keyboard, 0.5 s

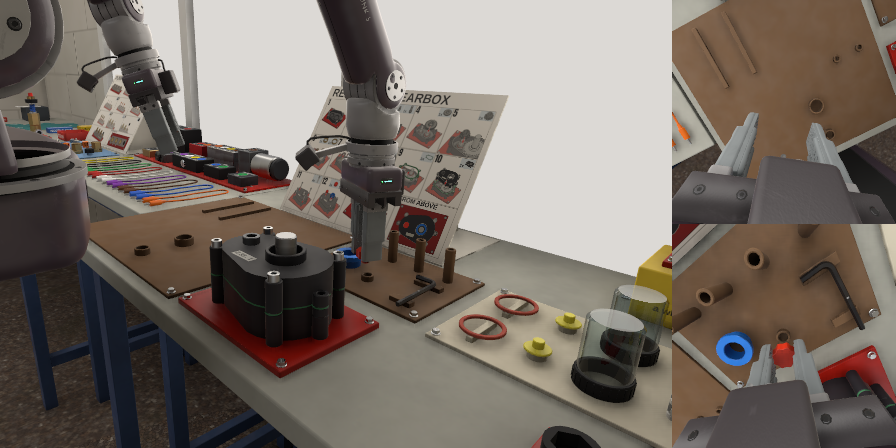R 50 233 630, 0 100 0, 37 0 -93, 23. L -285 121 829, 30 95 4, 12 1 -99, 57. Base. Camera 1168, 1 30 95, 100 -3 0

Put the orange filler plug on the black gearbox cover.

R> a75 r53 s33 x23
